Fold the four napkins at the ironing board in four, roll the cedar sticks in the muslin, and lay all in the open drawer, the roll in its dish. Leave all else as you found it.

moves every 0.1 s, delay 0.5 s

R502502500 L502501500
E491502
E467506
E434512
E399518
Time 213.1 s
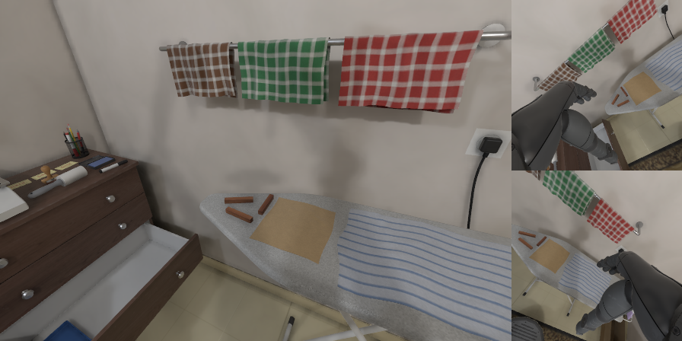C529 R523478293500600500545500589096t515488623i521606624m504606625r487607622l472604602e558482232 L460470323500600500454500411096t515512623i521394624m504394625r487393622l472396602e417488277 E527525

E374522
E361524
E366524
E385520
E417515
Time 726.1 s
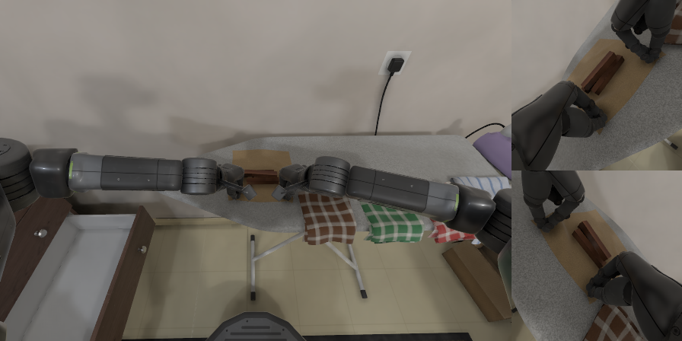C549 R524635347499600500462500592000t516542626i524547625m508547625r490543556l478542551e608582295 L487635347500600501463501407000t515458625i523454624m507454625r490457556l478458551e403565306 E500549

R500495501 L500495501
R500495501501500499500 L500495500
R499495502 L500496501
R499496502 L500497501t500498499i500496501m499496500r500501503l501501502
R500497503 L500497502r500502505l501502505
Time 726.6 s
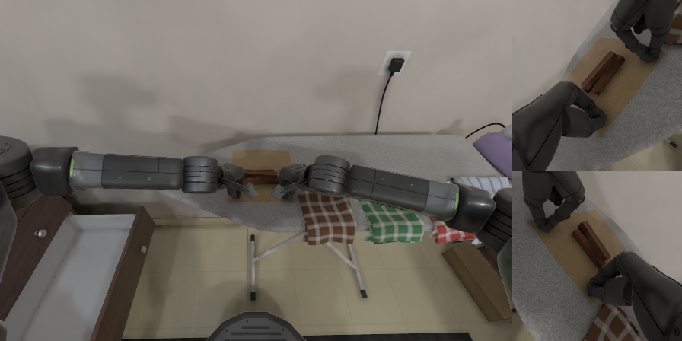C549 R524634346499600500462500592000t516543626i524548625m508547625r490543556l478542551e608582295 L487634347499600499464499407000t515458625i523454624m507454625r490457556l478458551e403565306 E500549

R500498502 L500498501r500502507l501502506
R500499501 L500498501t501496499r500502506
R500500500t499501499i499502501m499503500r500499504l501499503 Li501498500r500501503
Rt500500498i500503500m498504500r500498506l501498505
Rr500498507l501498506 Lt501496498
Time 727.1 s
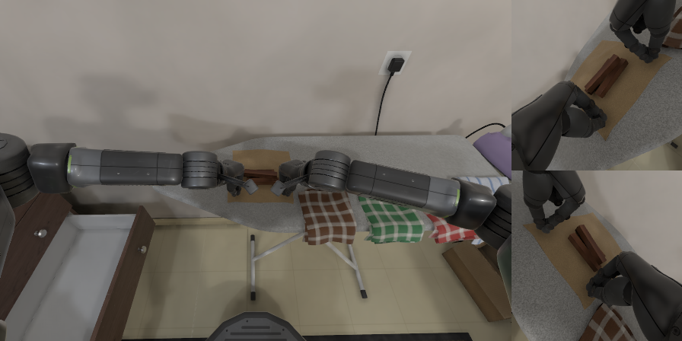C549 R524632348500600500462500592000t516543626i524548625m508547625r490543556l478542551e608581296 L487632348499600500464499407000t515459625i523453625m507452625r490457557l478459552e403564306 E500549

Rr500499506l500499505
Rt501504498i500501500m500499500 Lt500497499
Rt501506498i500501500r500500501l501500500 Lt500496499m500501500
Rm500498499r500500498l501500498 Lr500500499
Rr500500497 Lt500497499i501497501
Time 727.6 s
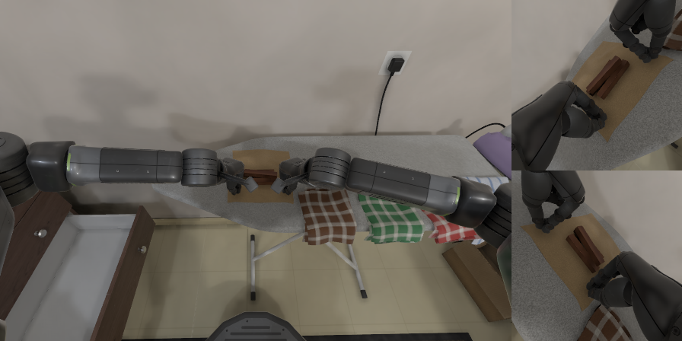C549 R524631349500600500462500592000t515541625i524549625m506550625r490541560l479540555e607580296 L487631348499600500464499407000t514459625i523452625m506450625r490460564l479461557e403563306 E500549

Rl500501498 Lm499500500
Ri501502500r500501498 Lr500500501
Li501498500
Lr500499500
Rm500498499 Lt500497499r500500499
hold
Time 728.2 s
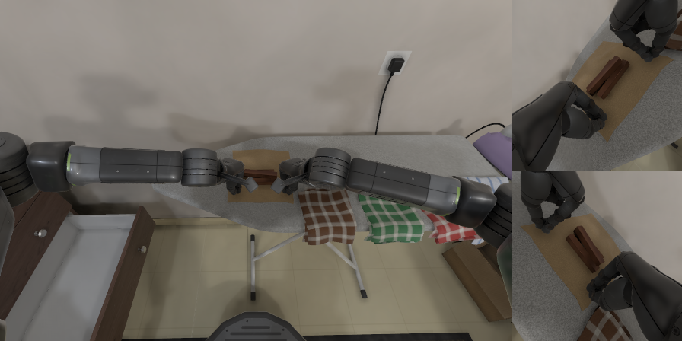C549 R524631349500600500462500592000t514540624i523547625m506550625r490540562l479539556e608580296 L487631348499600500464499407000t514459624i524452625m506450625r490460563l479461557e403563306 E500549

Ri501503500 Lt500497499
Lm501500500
Lr500500501
hold
Lt500498499
hold
Rt501505498
Lt500496499
Lr500500499
hold
Lt500497499
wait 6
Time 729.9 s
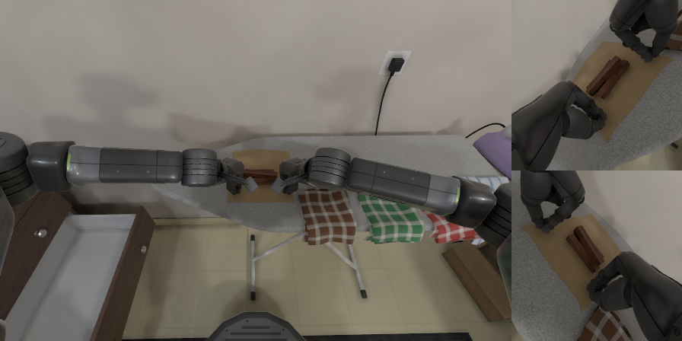C549 R524631349500600500462500592000t514541624i524547625m506550625r490541561l479540555e608580296 L487631348499600500464499407000t514459624i524451625m506450625r490460563l479460557e403563306 E500549

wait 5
Li501497501
hold
hold
Li501498500
hold
Ll500500499
hold
Ri501503500
hold
hold
Li500497500l500500501
hold
hold
Li501498500l501500500
Lt500497498i501498500l501500499
hold
hold
R500500498500497500500 L499500498500503500500t500496499r500499499
R501498497500494500500 L498498497500506500500r500499498l500499499
R503496497500490500500 L497497496500510500500
R503495496500486500500 L496496496500513499500
R504495496500484500500t501504498 L496496495500516499500l500500499
R503496495500482501500 L496495495500518499500e489484494
R503496495499482501500 L496496495500519500500e490482495
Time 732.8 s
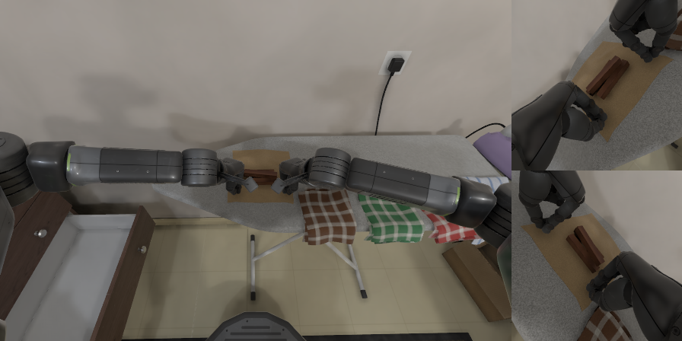C549 R524631348500600500461500592000t514541624i524547625m506550625r490541561l479540555e608580296 L487631348499600500463499407000t514459623i524452625m506450625r490460563l479461556e403563306 E500549

R503497495499482500500t501505499 L496497496501519500500e493484496
R503498496500482500500 L496499495500518500500
R502498496500481500500 L497498496500518500500
R501500496500481500500 L498500496500519500500
R501500496500481500500 L498500497500519500500i501497500
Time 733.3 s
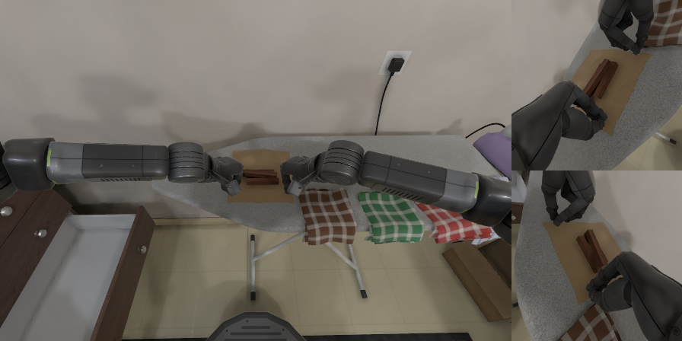C549 R526629347500600500440500580000t514540623i524547625m506550625r490541561l479540555e612576294 L485629346500600500442500419000t514459624i524452625m506450625r490459561l479460555e398559303 E500549

R501500497500481501500 L498500496500519500500i501497500
R501499497500481500500 L498499497500519500500i501497500
R500500497501481500500 L498500497500519500500i501497500
R500500497501481500500e497496505 L498501497500519500500i501497500
R500501497500483500500 L499501497500517499500i501497500e500507500
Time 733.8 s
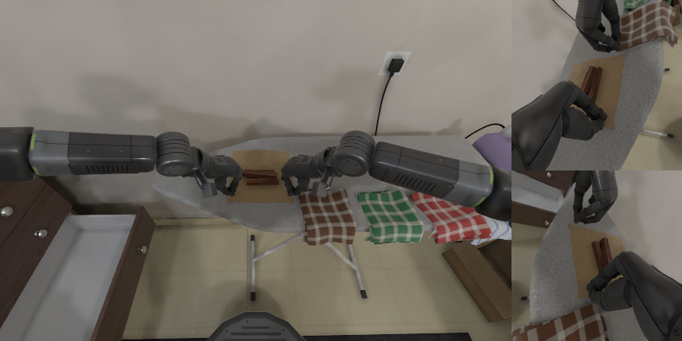C549 R527628345500600499417500556000t514540624i524547625m506550625r490541561l479540555e615572293 L484628345500600500419500442000t514459624i524452625m506450625r490459561l478460555e396553302 E500549

R500500497500485500500 L499500497500516499500i501497500
R500500498500488500500 L500500498500513500500i501497500
R501501498500491500500 L500501498500509500500t499497498i501497500
R500501499500495500500 Li501497500
Li501497500
